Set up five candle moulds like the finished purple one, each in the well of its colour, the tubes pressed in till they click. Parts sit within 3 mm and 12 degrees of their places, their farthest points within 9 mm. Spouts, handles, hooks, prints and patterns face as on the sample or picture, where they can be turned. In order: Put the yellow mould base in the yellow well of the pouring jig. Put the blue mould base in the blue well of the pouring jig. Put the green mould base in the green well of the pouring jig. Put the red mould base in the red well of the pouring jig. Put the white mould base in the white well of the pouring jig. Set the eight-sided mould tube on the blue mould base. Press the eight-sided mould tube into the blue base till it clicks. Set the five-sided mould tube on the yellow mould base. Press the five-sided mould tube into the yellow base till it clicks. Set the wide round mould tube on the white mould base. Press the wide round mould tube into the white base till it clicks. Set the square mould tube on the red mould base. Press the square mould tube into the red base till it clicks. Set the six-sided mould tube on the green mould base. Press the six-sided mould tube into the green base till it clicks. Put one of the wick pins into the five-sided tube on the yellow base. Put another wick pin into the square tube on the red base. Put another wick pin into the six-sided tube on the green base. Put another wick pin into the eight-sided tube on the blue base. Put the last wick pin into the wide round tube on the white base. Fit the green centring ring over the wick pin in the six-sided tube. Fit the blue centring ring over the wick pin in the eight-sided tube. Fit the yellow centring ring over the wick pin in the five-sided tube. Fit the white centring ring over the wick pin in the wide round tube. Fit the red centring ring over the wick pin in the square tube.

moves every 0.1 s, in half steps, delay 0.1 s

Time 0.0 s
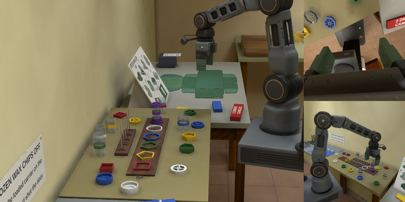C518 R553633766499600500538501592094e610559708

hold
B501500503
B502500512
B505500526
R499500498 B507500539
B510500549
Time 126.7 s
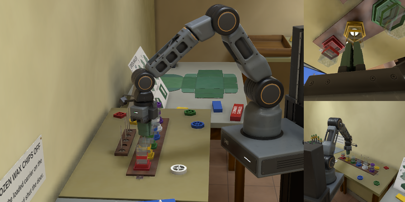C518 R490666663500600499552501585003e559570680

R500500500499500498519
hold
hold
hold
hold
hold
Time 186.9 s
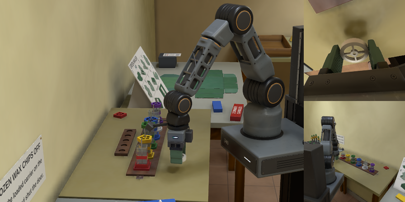C518 R517676637499600499524501597054e567568670

R483438576501518497500
R482454590502518499500
R481468596503518501500
R480476598503518501500
R480480598500518500500
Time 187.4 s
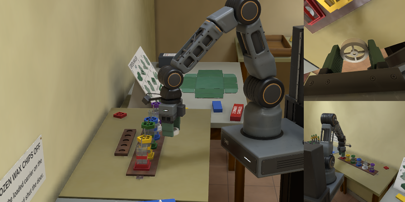C518 R512662663500600499542501591054e577561684

R481480600500518500500
R479480601502518499500
R478480599503518501500
R478480599503518501500
R479478601502518499500
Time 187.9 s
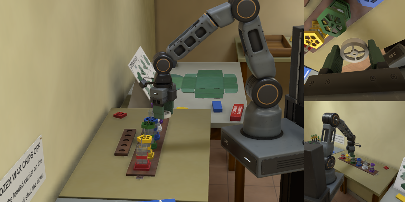C518 R506656691500600499558501582054e578561691

R478480599500518500500
R478482599501518502500
R479486601503518501500
R478494599502518499500
R480512587502518499500
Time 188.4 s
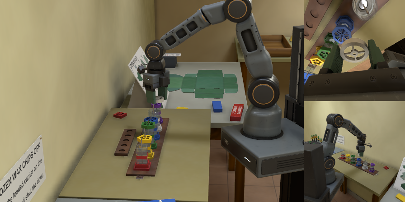C518 R501651715499600499570501572054e575562696

R485526568501516502500
R490530538501514502500
R496528516502512499500
R499518505
R498506501500502500500
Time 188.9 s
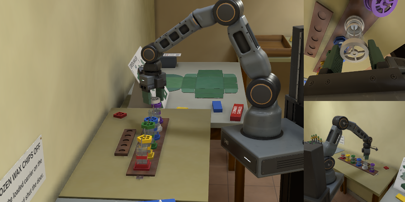C518 R498658728500600500579500562054e567566702

hold
hold
R500510500
R502520499
R502522499
R499522498
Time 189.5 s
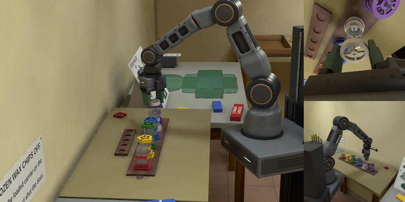C518 R498660728500600500579500561054e566566703

R500526500
R500530500
R500524500
R500514500
R500508500
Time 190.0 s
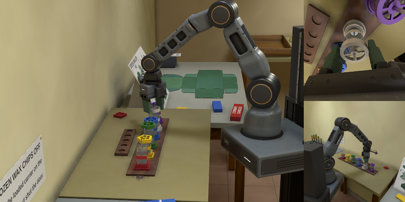C518 R498667728500600500579500561054e563568704

R500506500
hold
hold
R500502500500500500514
hold
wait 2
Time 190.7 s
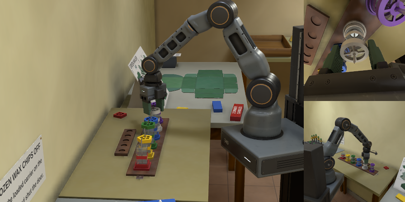C518 R498668728499600500579501561056e563568704

hold
hold
R500488500
R500468500
R496448505501498502500
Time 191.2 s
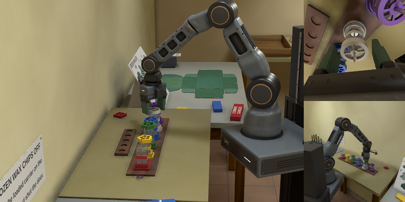C518 R498667728499600500579501561068e563568704

R489438513501496502500
R474450534501492502500
R454472560503490501500
R442498574503490501500
R440520578504488502500
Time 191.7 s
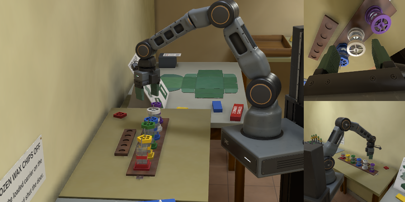C518 R489655740498600501574501567068e561570708

R441530577504488502500
R442534574502488503500
R442536574503490505500
R442538574505490504500
R442542574504488502500
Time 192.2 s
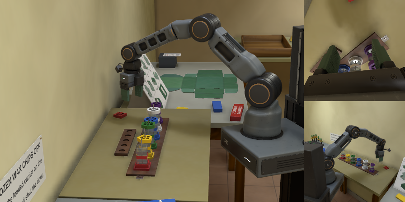C518 R474663758495600503567501574068e548583717

R445548571502488503500
R453554561503490505500
R465556547503490505500
R476552531502490503500
R486542515504492502500
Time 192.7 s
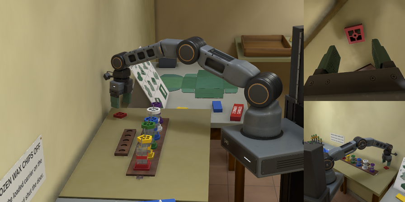C518 R461678775492600504558501581068e536610729

R493526504504494502500
hold
hold
R500500500
hold
R500510500500500500493
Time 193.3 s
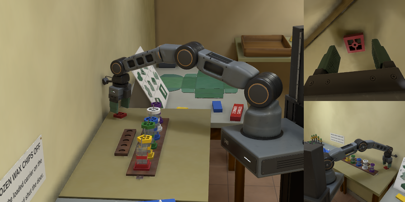C518 R461681776491599506556500583068e535612729

R500526500
R500534500
R500532500
R500520500
R500508500
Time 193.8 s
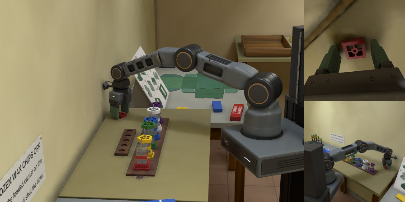C518 R461688776491599506556500583061e535615730

hold
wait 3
R500500500500500500460
R500500500500500500460
R500500500500500500460
hold
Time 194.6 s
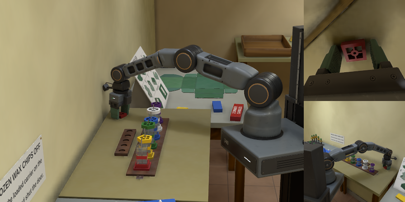C518 R461689776491599506556500583059e535615730

R500500500500500500460
R500500500500500500460
R500500500500500500490
R500500500500500500490
R500494500500500500490
R500482500
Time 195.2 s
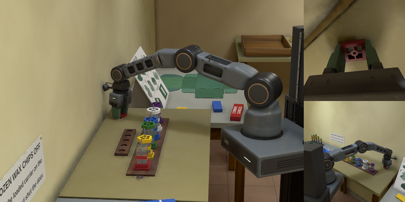C518 R461688776491599506556500583042e535615730

R503466489500498500500
R506454468500496500500
R510450443500494500500
R515456421500492500500
R518464405500490500500
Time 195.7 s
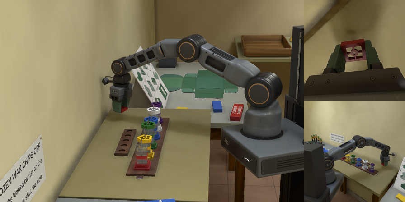C518 R463677764490599506553500585042e538599723

R519470400499490498500
R520474402497490499500
R518476403497490499500
R519476400500490500500
R519478400500492500500
